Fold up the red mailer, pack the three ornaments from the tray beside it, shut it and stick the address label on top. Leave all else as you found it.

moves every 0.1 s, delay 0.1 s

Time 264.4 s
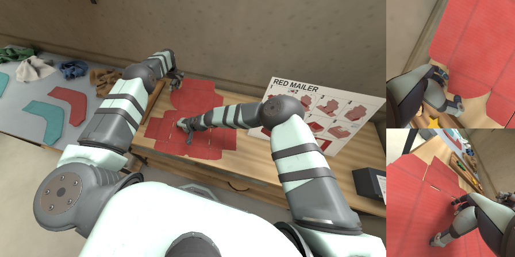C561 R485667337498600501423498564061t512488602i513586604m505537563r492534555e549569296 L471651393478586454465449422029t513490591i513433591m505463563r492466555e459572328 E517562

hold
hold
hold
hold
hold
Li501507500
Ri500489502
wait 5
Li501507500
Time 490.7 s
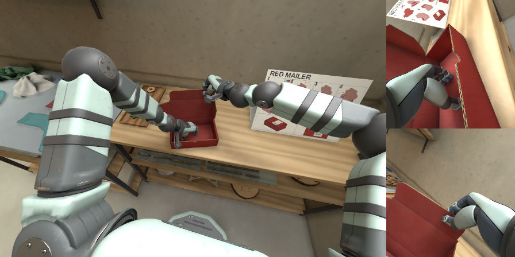C552 R510592370455581537493456589000t513531604i518541605m502540603r488538602e586552284 L493648352496599511413502450052t512493604i518429605m503429605r489429602e447539317 E514553

R501505494516500502500 Lt502497501
R500508493520500502500 Li500495501
R500510495520500502500
R500513500519500502500 Li500495500
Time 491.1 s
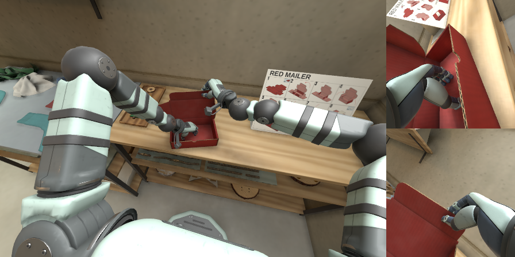C552 R510592368454570554494436577000t513531604i518541605m502540603r489538602e590558283 L493648352496599511413502450051t512493605i518429606m503429605r489429602e446539317 E514553

R499516506519500502500 Lt503497500
R499521511520501501500
R499526514519501501500
R499530516517501501500t505534478i497476486m502492495r503494497 Li501496500
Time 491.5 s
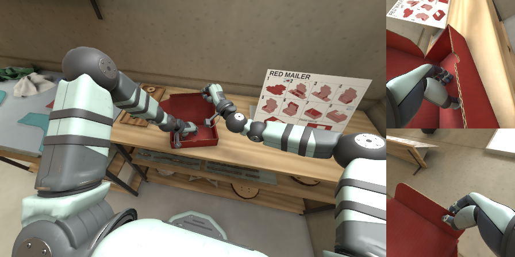C551 R510595371452550572496417556000t513532603i518542605m502541604r488539603e589569286 L493648352495599511413502450051t512492605i517428606m503429605r489429602e447539318 E514553

R499532517515500501500
R499531516514500501500 Lt504497500i501497500
R499530513513500501500i497478487r502490495
R499531510511500501500 Li501497500
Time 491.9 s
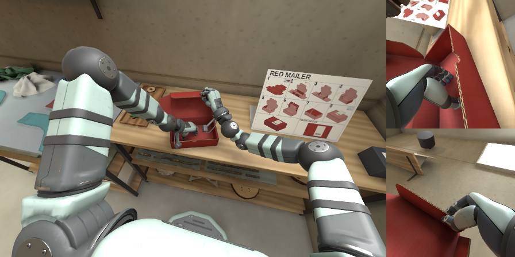C552 R510603377452531582498406534000t513531603i518540605m507542604r489542604e580584290 L493648352495599511413502450051t512493604i518428605m503429605r489429602e447539317 E514553

R499529507509500500500t506535478i497479488m497489494r503489494
R500523503504500500500t506535478i497478487m497490495r504489495 Li500498500
hold
Rm498489494r501490495 Li500499500
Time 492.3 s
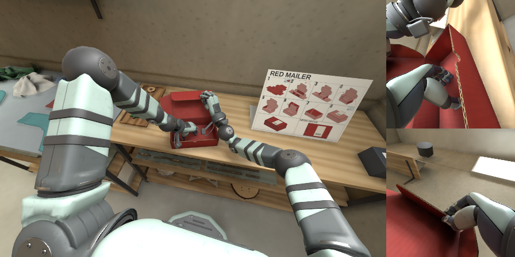C552 R510608380452519586499402521000t512532603i518541605m507543605r489545604e569597290 L493648352495599511413502450051t513493604i518428605m503429605r489429602e447539317 E514553

Lt503496500
hold
hold
R501503495491499499500t505526487i498483491m502491495r502492497 Li500500501
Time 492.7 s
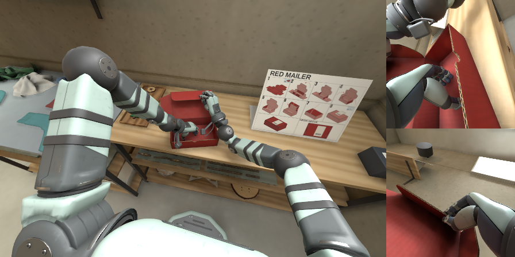C552 R510608380452519586499402521000t511532603i518541605m502545605r488545604e569598290 L493648352495599511413501450052t512493604i518428605m503429605r489429602e447539317 E514553

R502495491485499498500t501508497i499495498m501497499r501498499
R502489487483499498500t500499500i500501500m500501500r500501500e535465497 Lt504495501
R502487486483500498500 Li500500501
R501486486484500498500m500501500r500501500
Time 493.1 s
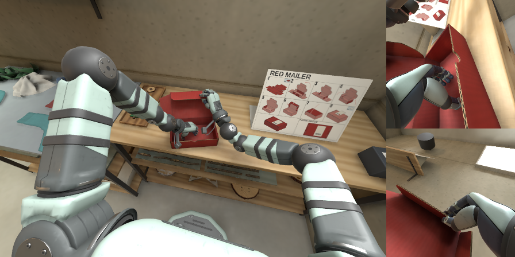C552 R510604376452533581498407537002t511530604i518543606m503545606r488546604e577588290 L493648352496599511413502450052t512493604i518429605m503429605r489429602e447539317 E514553

R501485485486499499500t500500499i500500499m500501500r500501500
R501485482488499499500t500497500i500503500m500504500r500503500 Lt504494500
R502485480490500499500t501493500i500512500m500508499r501508499
R502484478493500499500t501490501i500515499m500510500r501511498 Lt504493500i499500500
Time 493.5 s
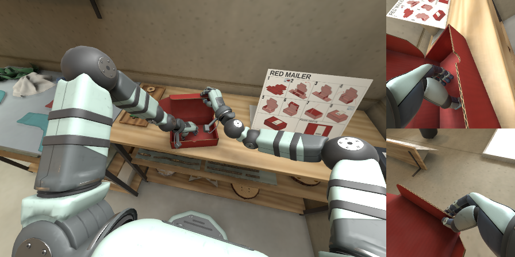C552 R510598369453549573496416554005t511529603i518545605m503548606r488549604e587575286 L493648352496599511413502450052t512493605i518429606m503429605r489429602e446539317 E514553

R502484476495499499500t501489501i500514500m501511500
R502484476495499499500r501508499
R502486478496500500500t501497501e513488489
R501491487498500500500t501500500i500501500 Lt505493500
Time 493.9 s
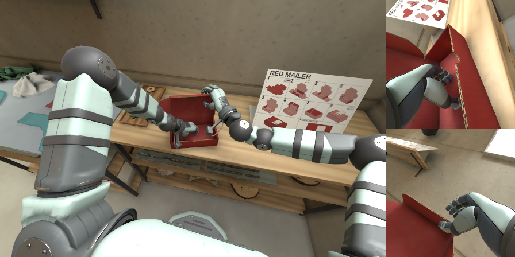C552 R511591359453555569496420560030t512518604i518560605m503560605r489560602e594566282 L493648352495599511413501450051t512493605i517429605m503429605r489429602e446539317 E514553

R500498496 Lt505492500
hold
Li500501501
hold
Lt505492499
R500501501
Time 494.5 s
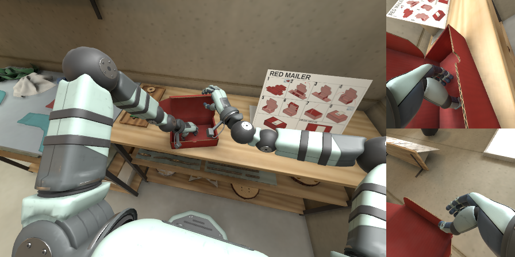C552 R511591356453555569496421561030t513518604i518561605m504560605r490561602e596565280 L493649352496599511413502450051t513492605i517429606m503429605r489429602e447539317 E514553

Li501501500
Li501500500
hold
Lt502497501
Lt501498501
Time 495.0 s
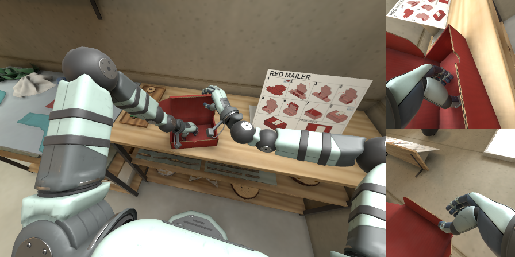C552 R511591356453555569496421561030t513518604i518561605m504560605r490561602e596565280 L493649352496599511413502450047t515489604i518429605m503429605r489429602e446539317 E514553

R503505497497498498500t500496500i500503500m500504500r500503500 L497504498t499495501i500503500m500504500r500504500
R508511490491495495500t500495500i500505500m500505500r500505500 L497491498t498496500i500505500m500505500r500505500
R514515483487493493500 L497474498i500504500m500505500r500505500
R516516478485493492500 L497456497501500499500i500504500m500504500r500504500
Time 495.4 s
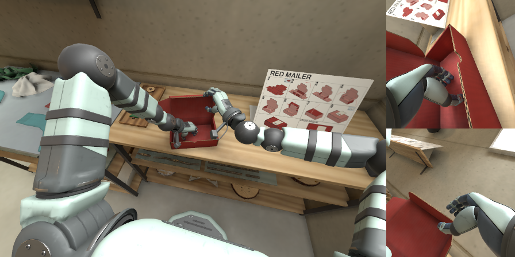C552 R513594353452563562489426567037t513515604i518564605m504564605r490565602e598563276 L492646350494599510413500450040t514485605i518432605m503433605r489433602e446537315 E514553

R515518477485492492500m500501500 L487454493500498497500t500495499i500503499
R513519481485491491500 L472463489498494495500t501481495i500511498m500505498
R509519488487490490500 L461476487497492492500t500501500i500502500m500501500
R503519495490489488500e497491500 L455487486495490490500
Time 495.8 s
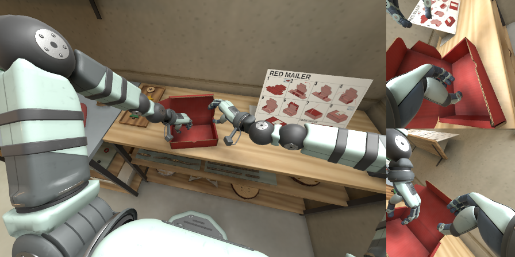C552 R519602345455579541473444578040t513514604i518566605m503565605r490566602e603555269 L484629348499600509416504445024t513475602i518439604m504438604r489435602e437525306 E514553

R498518498493488487500e491493507 L458493488493490489500
R497517499494488486500e487492510 L465493492492491488500
R498517500494488487500 L473492496491492488500
R498517500494488487500 L478492499490492488500
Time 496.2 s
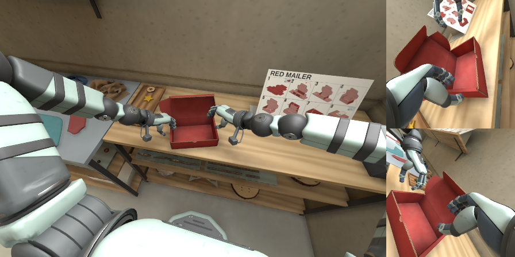C552 R519610343465591524450460577040t513513604i518566605m503566605r490566602e601551270 L469625343515599499426511434035t513484604i518437605m503437605r489436602e416524298 E514553

R497517500495488487500 L480492502489492488500
R496518500495487487500 L480493502489492488500
R495518501495487487500 L479493501489493488500
R495518502495487487500 L480492501489493488500
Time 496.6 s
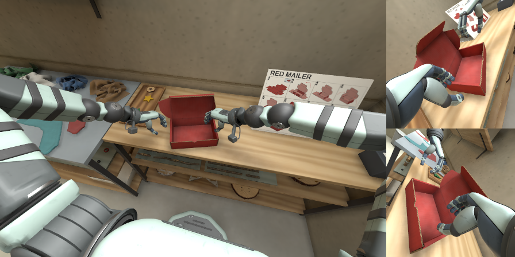C552 R518618343479597511431478569040t513513604i518566605m503566605r490566602e593548276 L461622344533593487436512424036t513485604i518437605m503437605r489436602e405529293 E514553

R490517504498487488500 L480492501489492488500
R485516509501486489500 L480492501490492488500
R480516512504485489500 L483495506491491489500
R478517514505484490500 L488499517493488490500
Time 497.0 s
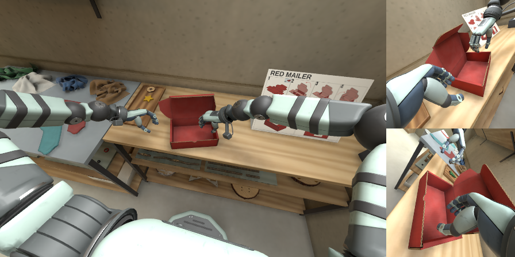C552 R513625346495600506416493554040t513513604i518566605m503566605r490566602e582547283 L453619345551583478447510415036t513485604i518437605m503437605r489436602e396534288 E514553

R481522512504487492500 L493502526495485491500
R488529508503492495500 L494503529496484491500
R495533503502496497500 L494503529496483491500e490525505
R499534500 L494502528496483491500
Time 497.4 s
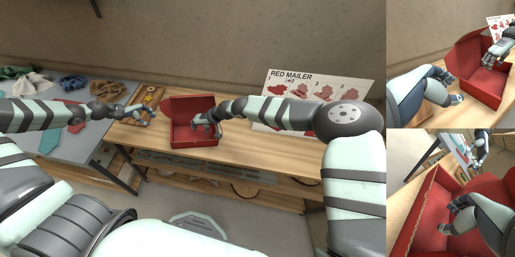C552 R507636351505599511408500539040t513513604i518566605m503566605r490566602e569551290 L450620356566573484468508406036t513485604i518437605m503437605r489436602e391542288 E514553

R500530499 L494502528495483491500
R500523499 L494503529495483491500
R501517499 L496503529496484492500
R501516499e499517503 L501503529496485492500
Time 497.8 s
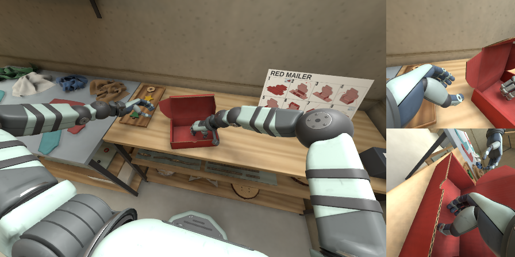C552 R507648351505599511408500538040t513513604i518566605m503566605r490566602e566559293 L447621369578563496493503400036t513485604i518437605m503437605r489436602e389551291 E514553

R502513498500500500500 L509502526497488494500
R503513498 L520503522499494497500
Ri500503501 L521502516
L512501508
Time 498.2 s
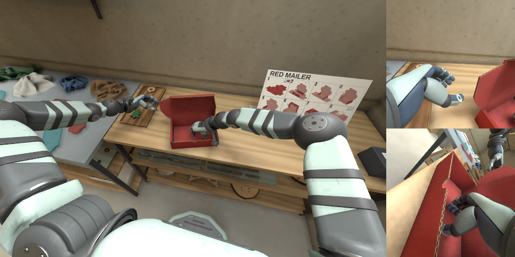C552 R506649353504599513408499538039t512513604i518563605m503566605r490566602e566563295 L452622381582557505506500400036t513485604i518437605m503437605r489436602e394555300 E514553

Rt501500501i500504501
Ri500505501
Ri500506501
R504513498
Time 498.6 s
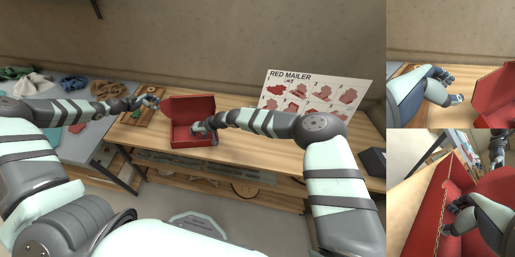C552 R506649353504599512408499538039t512513604i518563605m503566605r490566602e566563295 L454622382582557505506501400036t513485604i518437605m503437605r489436602e396555302 E514553

Ri500507502
Rt501500501 L502500501
Ri500508502 L502501502
Ri500509501
Rt501500500 L501500501
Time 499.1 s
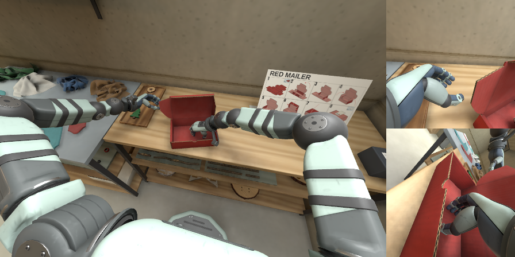C552 R506649353504599513407498538038t512513605i518563606m503566605r490566602e566563295 L454622382582557505506501400036t513485604i518437605m503437605r489436602e396555302 E514553

Ri500510500
hold
Rt501499500i500510500 L507500501
Ri500510500 L516501501
Ri500511500 L519501497
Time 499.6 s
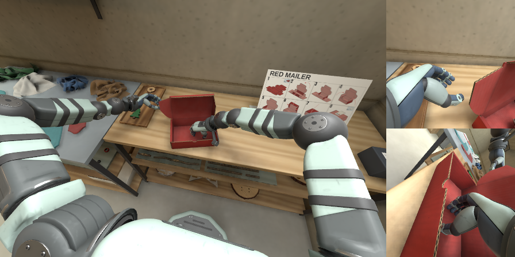C552 R506649353504599512407499538038t512514605i518564605m503566605r490566602e566563295 L456622382582557505506501400036t513485604i518437605m503437605r489436602e397555303 E514553

L515500491
Rt501498500 L509498485
Ri500510501 L506499482
L506500481
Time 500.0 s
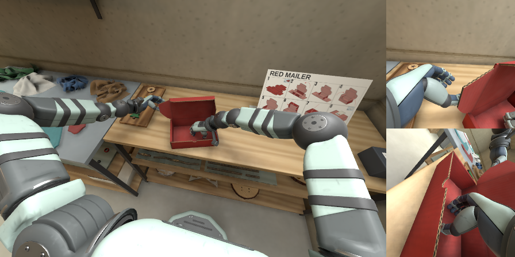C552 R506649353504599512407499538039t513514604i518565605m503566605r490566602e566562295 L461622378582557506506501400035t513484604i518437605m503437605r489436602e397554303 E514553

L507501482
Rt501498501i500511501 L505501487t500502501
L503501494
hold
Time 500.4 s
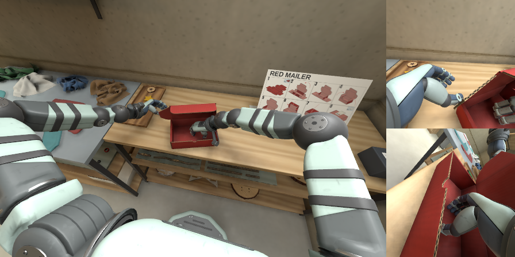C552 R506649353504599513407499538039t513514604i518565605m503566605r490566602e566563295 L463622372582557505506501400034t512483604i518437605m503437605r489436602e394553300 E514553

Rt501497501i500512501
Lt501503500
L505502497
L510503492
Rt501496500i500513500 L515501492
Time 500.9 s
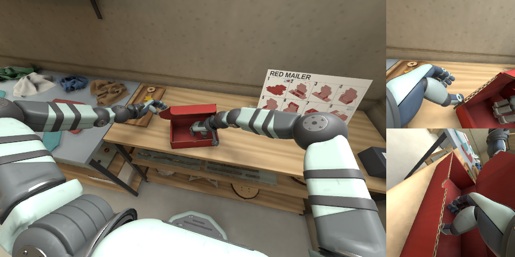C552 R506649353504599513407499538039t513514605i518564606m503566605r490566602e566563295 L463622371582557505506501400035t512484605i518437605m503437605r489436602e394553300 E514553

L519498497t501505500
L521497500t502507500
Ri500514500 L523497501t503509501
Rt501497500i500515500 L518499500t504511502
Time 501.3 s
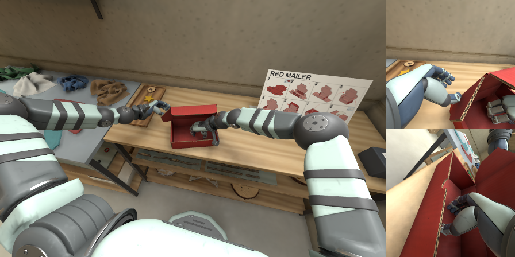C552 R506649353504599513407498538039t512513605i517563605m503566605r490566602e567563295 L469622370582557506506501400030t510479603i518437605m503437605r489436602e397552302 E514553

L511501499t504514502
Ri500515500 Lt504514501
Lt504514501
Ri501516500 Lt504514501
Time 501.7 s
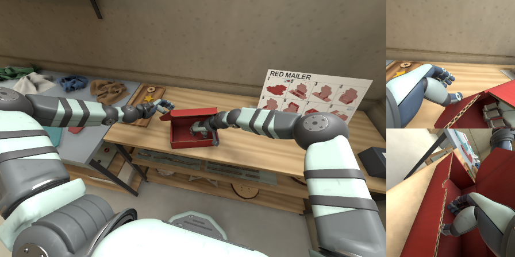C552 R506649353503599513407498538039t513513604i517564605m503566605r490566602e566563294 L472621371582557505506501400032t512481604i518437605m503437605r489436602e399551303 E514553

L501502498t504515501
L495503500t504515500
L489503501t503515500
Ri500517499 L486503502
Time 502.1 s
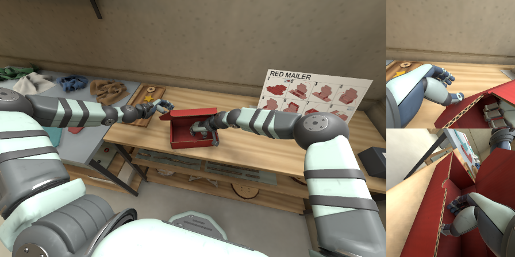C552 R506649353503599513407498538039t513513604i518564605m503566605r490566602e566562294 L471621371582557505506501400035t516484605i518437605m503437605r489436602e398551303 E514553

L485502502t497511500
L484503503t495509500
L485503500t495505500
Rt500502501i500501500m500499500 L488503496t495501500
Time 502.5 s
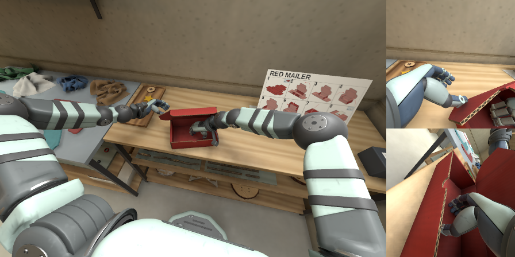C552 R506649353504599513408499538046t513512604i518577605m503566605r490566602e566562295 L465622372582557505506500400044t517493605i518437605m503437605r489436602e396552301 E514553

Rt501515499i500487501m500496499 L494502492t496499499
Rt502527494i500478500m500492498 L500503489t497498499
Rt503535489i500473498m500491497 L503503491t497498499
Rt503531490m500494498 Lt497499500
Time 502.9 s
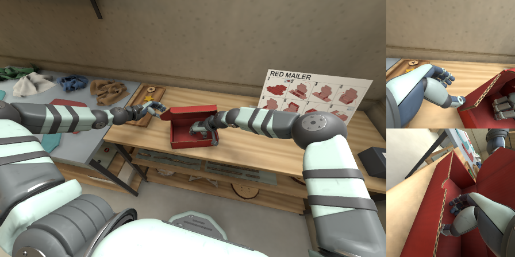C552 R506649353505599512408500538042t512516604i517577605m504562605r490566602e566562295 L462623369582557505506501400040t513489604i518437605m503437605r489436602e393553298 E514553

Rt499481504i501490500m500507502
Ri501493500 Lt499500500
Ri501495501m500508502
Rt499486502i500493501 Lt501500500
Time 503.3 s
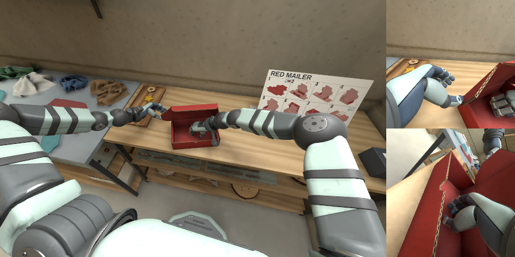C552 R506649353502599513408497538027t513526603i517569605m503563605r490566602e567563294 L462624368582557505506500400037t510486604i518437605m503437605r489436602e393553297 E514553

Rt500486502i500493501
Rt500486501 Lt501501501
Rt500486501i500494500 L503500498500499500500t501501501
Rt501486501 L507500494t501501501
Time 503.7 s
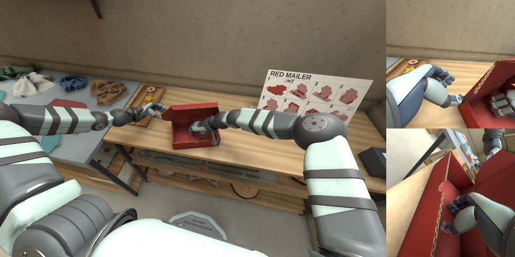C552 R505649353502599513407497538035t512518604i517567606m503566605r490566602e567563294 L462624368582557505506500400036t511485604i518437605m503437605r489436602e393553297 E514553

Ri501494500 L511500492500499500500
Rt501489501 L514501492t502502500
Rt502491500i500497500 L515500495
Ri500499500 L515499497t502504500
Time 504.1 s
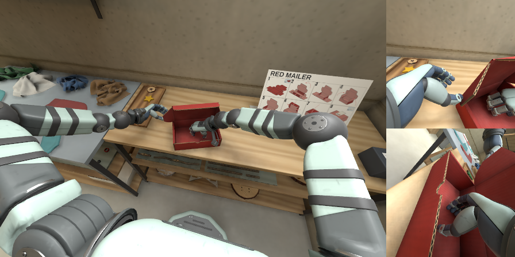C552 R506649353503599513407498538041t511510605i518562605m503566605r490566602e567563294 L466624366582557506508500400034t511483605i518437605m503437605r489436602e393553298 E514553

Rt503496500i500501500 L513498498t503505501
Rt503499500i500503500
Rt503501501i500505501 Lt504505501
Rt503502501i500506501
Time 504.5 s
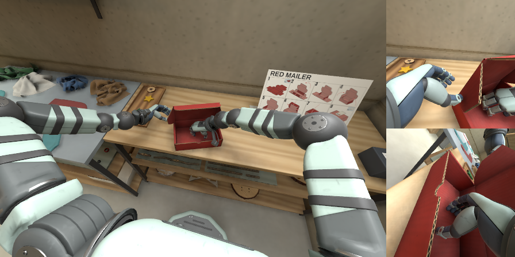C552 R506649353504599513407499538044t511506604i518560604m503566605r490566602e566563294 L469624365582557506507500400035t511484605i518437605m503437605r489436602e395552299 E514553

Rt503503501i500506501 Lt505505500
Rt504504500i501507501 L507499499500499500500
Rt504505500i501508501 L514498499500498500500t505505500e505500505
Rt504505500 L520496501499498500500
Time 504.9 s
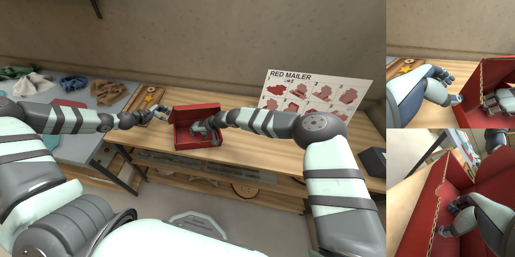C552 R506649353505599512407499538043t512508605i518561604m503566605r490566602e566562294 L470624365582557507508501400036t511485604i518437605m503437605r489436602e395552300 E514553

Rt504506500i500508502 L521495505t506504500
Rt504506500i500508502 L517496506
Rt504506500i500509502 L509498504t504501500
Rt504507500 Lt503499500
